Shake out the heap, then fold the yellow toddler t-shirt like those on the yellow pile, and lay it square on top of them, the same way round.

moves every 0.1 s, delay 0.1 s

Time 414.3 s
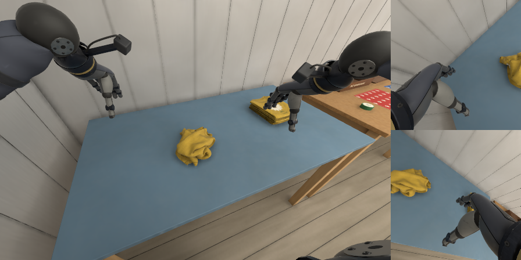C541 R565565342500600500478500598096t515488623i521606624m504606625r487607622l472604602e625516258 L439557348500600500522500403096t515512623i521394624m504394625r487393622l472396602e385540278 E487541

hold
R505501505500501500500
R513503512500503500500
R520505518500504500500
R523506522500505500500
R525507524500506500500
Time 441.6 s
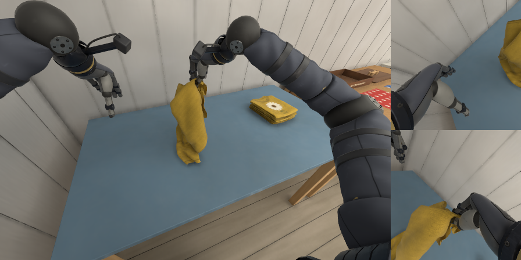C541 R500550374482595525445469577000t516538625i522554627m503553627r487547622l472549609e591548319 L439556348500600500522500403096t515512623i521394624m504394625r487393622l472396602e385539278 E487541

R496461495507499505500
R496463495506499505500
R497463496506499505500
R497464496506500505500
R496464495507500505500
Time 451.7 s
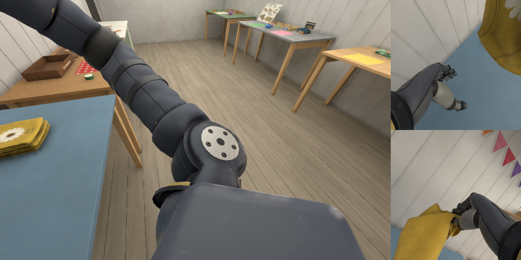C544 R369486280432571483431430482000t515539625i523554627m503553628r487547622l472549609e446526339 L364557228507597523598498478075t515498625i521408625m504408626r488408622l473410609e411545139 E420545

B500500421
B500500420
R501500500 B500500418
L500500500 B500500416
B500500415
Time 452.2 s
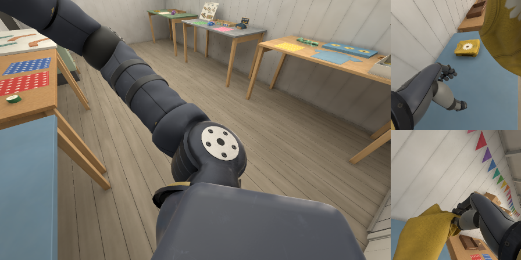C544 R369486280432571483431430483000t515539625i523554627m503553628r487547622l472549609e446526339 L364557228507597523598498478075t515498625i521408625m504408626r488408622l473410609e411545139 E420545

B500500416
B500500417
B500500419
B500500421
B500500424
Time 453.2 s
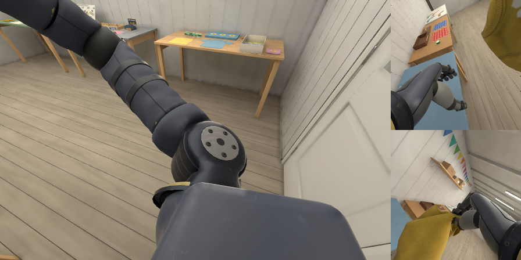C544 R369486280432571483431430483000t514539625i523553627m503553628r487547622l472549609e447526339 L364557228507597523598498478075t515498625i521408625m504408626r488408622l473410609e410545140 E420545

B500500452
R500499499 L500499498 B500500459
R500499498 B500500466
B500500473
B500500480
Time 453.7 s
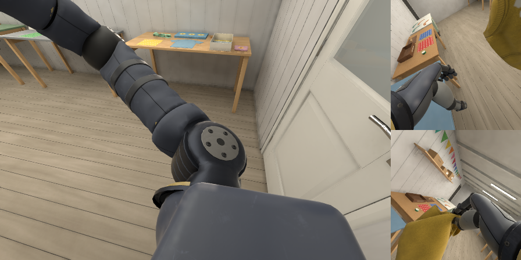C544 R369486279432571483431430483000t514539625i523553627m503554628r487547622l472549609e448526340 L364557228507597523598498478075t515498625i521408625m504408626r488408622l473410609e409545141 E420545

R500500499 B500500488
L501500499 B500500495
R500500498 B505500499
L500500498 B515500500
B526500501
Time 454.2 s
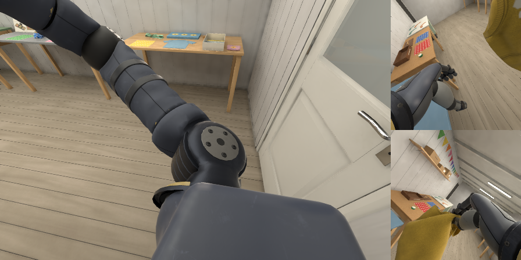C544 R369486279431571483431429483000t514539625i523553627m503554628r487547622l472549609e449526341 L364556228506597523598499478075t515498625i521408625m504408626r488408622l473410609e408545142 E420545

B536500501
B546500500
B554500500
R499500500500499500500 B559500500
B563500500
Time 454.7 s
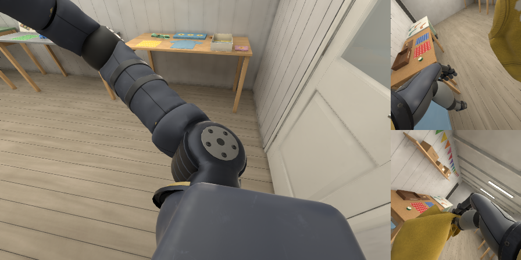C544 R369486279431571483431429482000t514539625i523553627m503554628r487547622l472549609e452526340 L364556227507597523598499478075t515498625i521408625m504408626r488408622l473410609e411545141 E420545

B566500500
B566500500
B564500500
L501500500 B561500500
R502499500 B555500501
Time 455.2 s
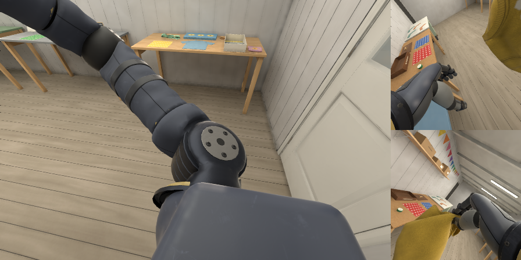C544 R369486279432571483431430482000t514539625i523553627m503554628r487547622l472549609e453526340 L364557227507597523598498478075t515498625i521408625m504408626r488408622l473410609e412545141 E420545

B547500501
B538500500
B529500500
B518500500
hold
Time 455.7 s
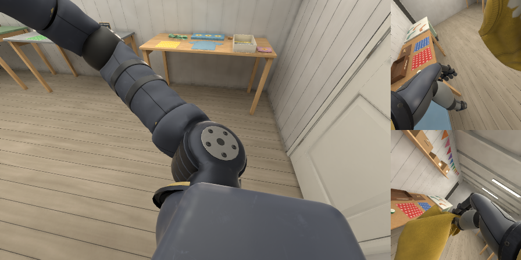C544 R369486279432571483431430482000t514539625i523553627m503554628r487547622l472549609e451526340 L364557227507597523598498478075t515498625i521408625m504408626r488408622l473410609e410545141 E420545

B500500503
B499500510
B500500518
B500500524
R497501498 B500500530
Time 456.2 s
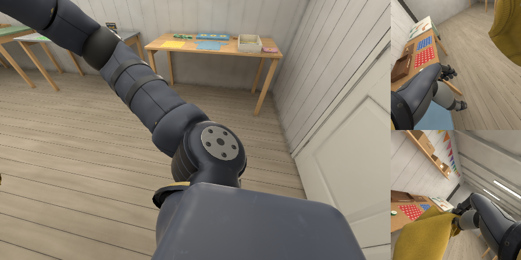C544 R369486279431571483432429482000t514539625i523553627m503554628r487547622l472549609e450526341 L364557227507597523598499478075t515498625i521408625m504408626r488408622l473410609e407545143 E420545

B500500537
L502499498 B500500543
B500500549
B500500554
R499500499 B500500559
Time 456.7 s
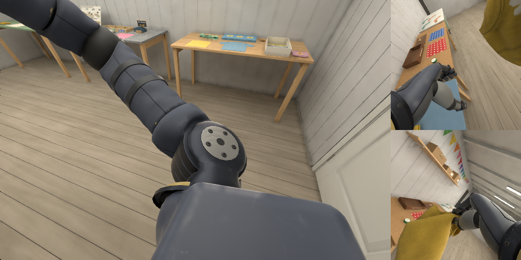C544 R369486279432571483431429482000t514539625i523553627m503553628r487547622l472549609e451526342 L364557227507597523598499478075t515498625i521408625m504408626r488408622l473410609e407546143 E420545

B500500563
L500499499 B500500568
B500500572
B500500575
B500500578
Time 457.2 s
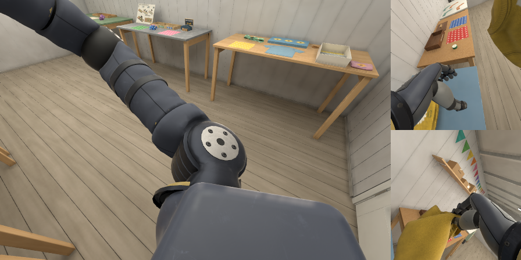C544 R369486279432571483431429482000t514539625i523553627m503553628r487547622l472549609e452526342 L364557227507597523598498478075t515498625i521408625m504408626r488408622l473410609e406546144 E420545

R501499499 B500500580
B500500582
B500500584
L501500499 B500500585
B500500585
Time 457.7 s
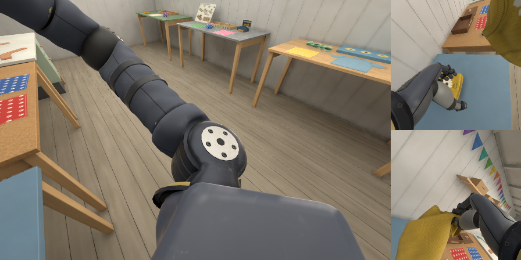C544 R369486279432571483431430482000t515539625i523553627m503553628r487547622l472549609e453526342 L364557227507597523598498478075t515498625i521408625m504408626r488408622l473410609e406545145 E420545

B500500584
B500500584
B500500582
B500500580
B500500578
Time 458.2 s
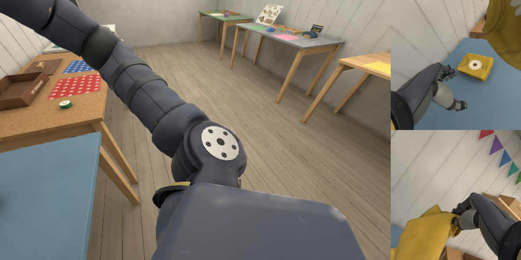C544 R369486279432571483431430482000t515539625i523553627m503553628r487547622l472549609e452526342 L364557227507597523598498478075t515498625i521408625m504408626r488408622l473410609e406546144 E420545

R501500500 B500500575
B500500571
L501499501 B500500567
B500500563
B500500558
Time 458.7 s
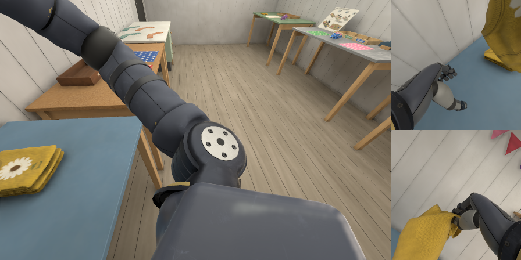C544 R369486278432571483431430482000t515539625i523554627m503553628r487547622l472549609e452526342 L364557227507597523598499478075t515498625i521408625m504408626r488408622l473410609e407546144 E420545

R501499501 B500500552
L500500501 B500500547
B500500541
R501500501 B500500535
B500500529
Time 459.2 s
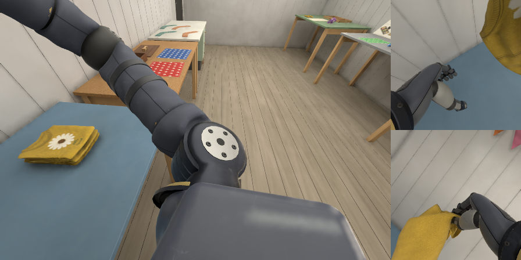C544 R369486279432571483431430482000t515539625i523554627m503553628r487547622l472549609e450526341 L364557227507597523598499478075t515498625i521408625m504408626r488408622l473410609e407546143 E420545

B500500523
B500500516
R501500502 L500500502 B500500509
hold
hold
